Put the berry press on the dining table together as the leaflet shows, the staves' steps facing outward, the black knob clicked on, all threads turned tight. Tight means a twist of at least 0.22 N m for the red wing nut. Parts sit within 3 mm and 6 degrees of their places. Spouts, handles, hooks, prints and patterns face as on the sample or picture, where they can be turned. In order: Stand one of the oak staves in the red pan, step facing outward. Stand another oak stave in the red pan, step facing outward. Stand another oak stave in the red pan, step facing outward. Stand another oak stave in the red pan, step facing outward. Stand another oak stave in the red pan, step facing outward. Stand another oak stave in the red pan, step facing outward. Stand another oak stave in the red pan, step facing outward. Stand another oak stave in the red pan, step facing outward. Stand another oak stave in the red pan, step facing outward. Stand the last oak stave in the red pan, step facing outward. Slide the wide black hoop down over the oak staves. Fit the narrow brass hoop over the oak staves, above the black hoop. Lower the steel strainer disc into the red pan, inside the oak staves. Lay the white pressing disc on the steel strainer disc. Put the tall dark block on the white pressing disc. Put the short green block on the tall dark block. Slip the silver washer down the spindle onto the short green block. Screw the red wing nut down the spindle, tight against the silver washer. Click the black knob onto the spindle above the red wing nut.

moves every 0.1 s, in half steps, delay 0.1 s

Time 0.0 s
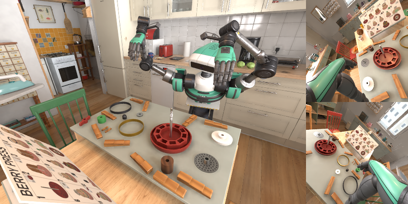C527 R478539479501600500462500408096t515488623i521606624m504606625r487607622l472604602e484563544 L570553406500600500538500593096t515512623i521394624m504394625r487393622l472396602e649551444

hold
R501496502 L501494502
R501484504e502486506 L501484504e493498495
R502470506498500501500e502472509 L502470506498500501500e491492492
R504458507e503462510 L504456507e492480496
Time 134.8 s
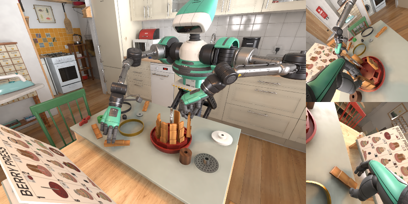C527 R449609381473596499504501400044t515517625i523576625m506576625r490541566l478539560e469541485 L536585382499600501596501471004t515465624i524446625m506446625r490458556l478459551e639537392

hold
hold
R499510501 L493500507
R496522501 L487500513
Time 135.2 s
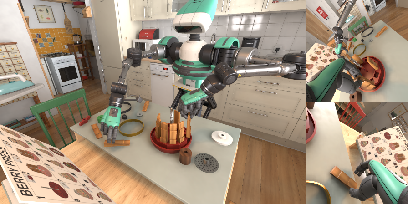C527 R449610381472596499504500400044t515517625i523576625m506576625r490541566l478539560e469541485 L536585382499600501596501471004t515465624i524446625m506446625r490458556l478459551e639537392

R493534501 L483502514499502501500
R490536501499500501500 L484502513
R493530501 L489504508
R496520501 L494506503
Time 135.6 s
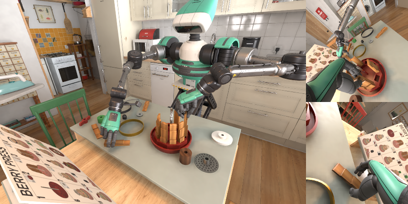C527 R447616381472596499504500400044t515517625i523576625m506576625r490541566l478539560e470544485 L532586384499600500595501470004t515465624i524446625m506446625r490458556l478459551e637537391

L499506499t501479492i497511495m499510495r500499499l500499499
R500502500 L501506499
L501506499
L501506499
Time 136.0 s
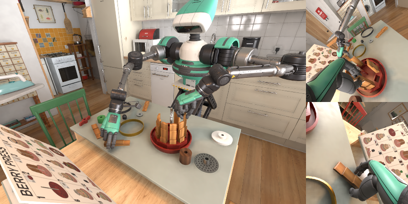C527 R447618381472596499504500400044t515517625i523576625m506576625r490541566l478539560e470546485 L532587384499600500595502470004t515465624i523446625m507446625r490457555l478458551e637537390

L500504500
Ri501501501 L500504500
hold
hold
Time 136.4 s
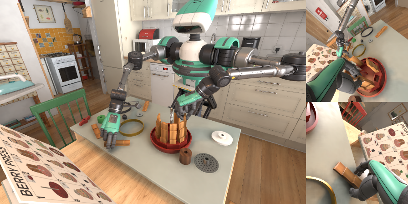C527 R447618381472596498504500400044t515517625i523576625m506576625r490541566l478539560e470546485 L532588384499600500595502470004t515465624i523446625m507446625r490457555l478458550e637537390

hold
Rt500503500i500496500m500497500 L500504500
Rt500509500i500494500m500491500 L500510500
Rt500512500i500493500m500489500 L500518500
Rt500505500i500493500m500495500 L500522500
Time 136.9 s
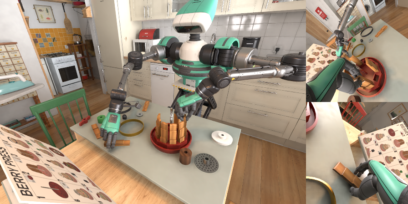C527 R447618381472596498504499400035t515522625i524573626m506571626r490541566l478539560e470546485 L532590384498600500595502470004t515465624i523446625m507446625r490457555l478458550e637538390

Rt500504500i500492500m500496500 L500520500
Rt500507498i500494498m500496498l501500499 L500514500
Rt502523492i499488496m499488495r500500497l501501498
Rt504536485i498484494m499482492l501500497 L500504500
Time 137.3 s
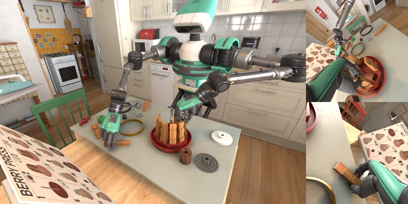C527 R447618381472596498504499400025t515527624i524567625m507566625r490541566l479539559e470546485 L532593384498600500595502470003t515465624i523446625m507446625r490457555l478458550e637538390

Rt504534485r500500497l501500497
Rt503534485i498483495m499481492r500500497l501500497
Rt503533486r500500497 L500504500
Rt503530488i498484496m499482493r500500497l500500498
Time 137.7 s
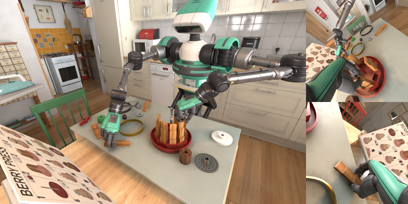C527 R447618381472596498504500400022t516530624i524567625m506566625r490540562l479539556e470546485 L532593384498600500595502470003t515465624i523446625m507446625r490457555l478458550e637538390

R500500500t502525491i498487497m500486495r500500497l500500498 Lt500484494i499508497m499508496
R500492500t501522492i499489497m500488495l500500498 Lt500495498i500503499m500503499
R500482500501500499500t501518494i499491497m500490496r500501497l500501498 Lt500501500i500499500m500499500
R504466504500504492500t500510497i500495498m499493497l500501498 Lt500501500i499498500
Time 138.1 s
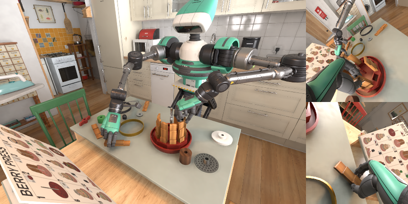C527 R447617381472596499504500400022t516529624i523567626m507566625r490540559l479539553e470546485 L532593384498600500595502470005t515466624i523446625m507446625r490457555l478458550e637538390

R508456511499508482500t500508498i500497499m499494498r500501498e482472518 L500502500t500501500i499498500m500498500
R516448521499516467500r500501498l500501499 L501492501t500502500i500498500m500497500
R524450533499522453500t500514496i499495499m500492497 L501480501t500505500i500493500m500492500r500501502l500501501
R530454541499528442500t501520494i499492498m500490496r500501499l500501499 L501464501t500510500i501488500m500487500r500501504l501503503
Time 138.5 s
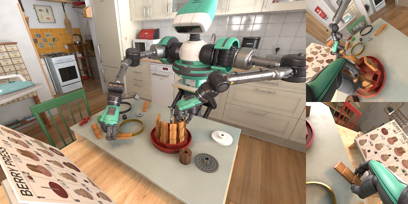C527 R450608384488599499496499400024t515527624i524567625m506566625r490542557l478541551e466541488 L532592384499600500595501470010t514468624i523443625m507443625r490457555l478458550e637538390

R531458545497530435500t501525492i499489497m500487495r499501500 L500448500501500501500t501514500i501484500m500484500r500502507l500501504
R534462548497532432500t502528490i498487497m499485494 L497428500503500506500t501510500l501501506
R534466548497532432500t502529489i498487496m499484493 L493418501507502510500t500504500i500493500m500492500l501501505
R533470544497530438500t502527490i498488496m499485494e473512564 L482420501510502516500r500500502l500500503
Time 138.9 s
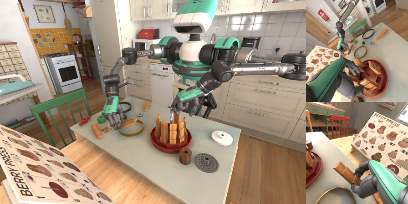C527 R459600393532595495475503403022t515529624i523566625m506566625r490542556l478541551e459541500 L532581384496600502595505470039t515481624i524427625m507427625r490460562l478460556e637537391

R528474540497526446500t502525491i499489496m500486494r500501499e479510555 L465432504514502520500i500499500m500499500r500500502l500500502
R521482527499518459500t502523492i499490497m500487495e487510541 L441456506516502524500r500500502l500500502
R513490516500510475500t502521493i499491498m499488495 L417480507518502527500r500500502e456496479
R507496507500506489500t501517494i499493498m499490496 L398502509520502528500r500500502
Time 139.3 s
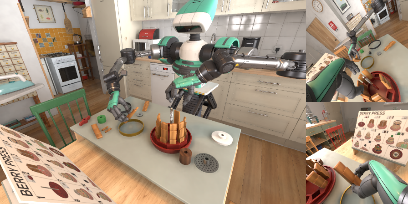C527 R465595399560579485462511408022t515528624i523566625m507566625r490543556l478541550e454543512 L522569385481598512593522470040t515481624i524426625m507425625r490460564l478461559e635536389

R501500504500502494500t500513496i500495499m499492497 L390512509518502530500
Rt500512497i500495499 L384518511517502528500
Rt501514496 L387520511516502527500
Rt501516496i499494499m500491497 L400522513516500524500
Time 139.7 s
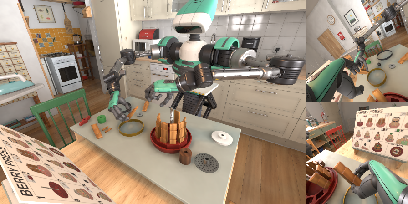C527 R466595400563576484461513409024t515527624i524566625m506566625r490543556l478541550e454544513 L499571388463590525586543472040t515480624i524426625m507425625r490460566l478461560e620538384

L421522511511500520500
Rt501517495i499494498 L448518510507500513500
L470512507504500507500e477512500
Rt501515496 L487508504
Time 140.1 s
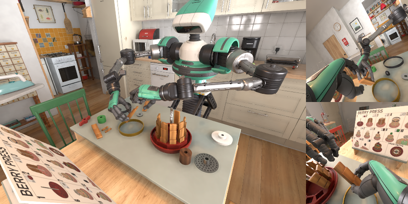C527 R466595400563576484461513409023t515528624i524566625m507566625r490543556l478541550e454544513 L483574390454583531580554475040t515480624i524426625m507425625r490460566l478461560e606546382

hold
Rt501516495m499490496 L499502501
hold
Rt501517495
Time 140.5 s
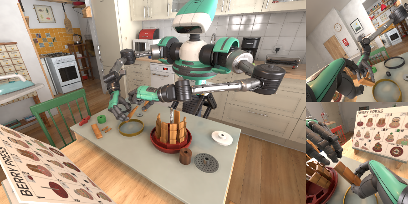C527 R466594400563576484461513409023t515528624i524566625m506566625r490543556l478541550e454544513 L482575390453582532580555476040t515480624i524426625m507425625r490460566l478461560e605546382

Rt501518495i499493498
Rt501519494m500489495 Lt500498500i500502500m500503500
L496506501t500495500i500505500m500505500
Rm500489496 L490516504501500501500m500505500
Ri499492498 L484524507503500500500t500496500i500505500m500505500
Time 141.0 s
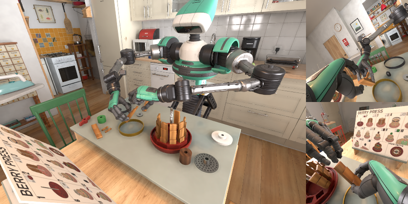C527 R466594400563576484461513409023t515528624i523566625m506565625r490543556l478541550e454544513 L482576390453582532580555476036t515479624i524428625m507428625r490460566l478461560e605547382

L483526508t500497500i500505500m500505500
L486522508t500497500i500505500m500505500
L492516508t500497500i500505500m500505500e490520504
L496508504t500496500i500505500m500505500
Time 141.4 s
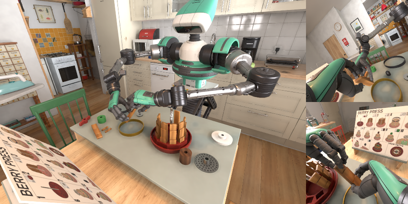C527 R466595400563576484461513409023t515528624i523566625m506566625r490543556l478541550e454544513 L479581392453582533580555476025t515474624i524434625m507434625r490460566l478461560e601550383

Lt500496500i500505500m500505500
Lt500496500i500505500m500505500
Lt500496500i500505500m500505500
Lt500496500i500505500m500505500
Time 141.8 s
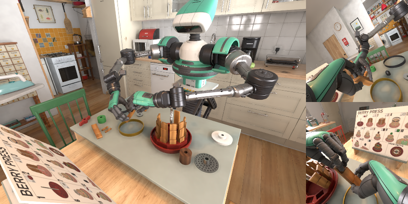C527 R466595400563576484461513409023t515528624i523566625m506566625r490543556l478541550e454544513 L478582392453582533580555476015t515470624i524440625m507440625r490460566l478461560e601552383

Lt500496500i500505500m500505500
Lt500496500i500505500m500505500
Lt500499500i500503500m500501500
Rt501514496i500495499m499491497 Lt501491497i499504498m499504497r500500499l501500499
